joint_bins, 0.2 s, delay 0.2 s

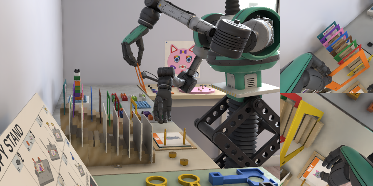R joints 22 28 -49 123 37 -75 153, 366 71 69, 16 93 -34, 11 -36 -93, 13, tips 15 33 124, 21 61 125, 4 61 125, -12 62 122, -28 63 110. L joints 88 51 -63 115 74 -93 54, 475 137 291, -20 -4 -98, -97 12 20, 0, tips 16 -39 124, 22 -53 126, 5 -52 125, -12 -51 122, -28 -49 109. Torso joints 245. Base. Camera 664 1334 391, -17 -97 -17, -99 17 1

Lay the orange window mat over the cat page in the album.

122 138 133 138 122 151 118 38 128 128 128 128 128 128 128 128 128 128 128 128 128 128 128 127 137 121 115 146 122 113 0 128 128 128 128 128 128 128 128 128 128 128 128 128 128 128 128 128 128 128
